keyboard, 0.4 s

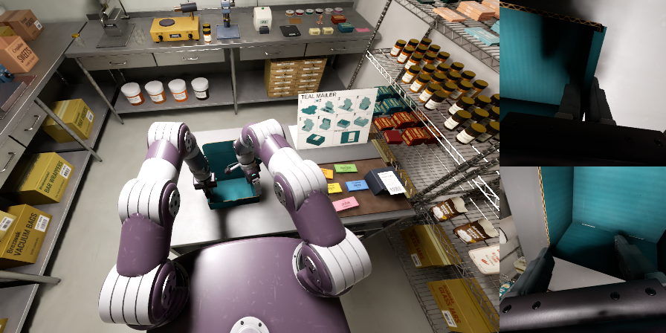R 20 825 444, 21 93 -30, -41 36 84, 86. L -191 854 432, 0 100 0, -99 0 -16, 13. Base. Head -8 56. Camera 901, 0 83 56, 100 0 0

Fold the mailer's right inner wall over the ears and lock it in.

R> d2 f3 w4 i1 e7 x6 L> x13
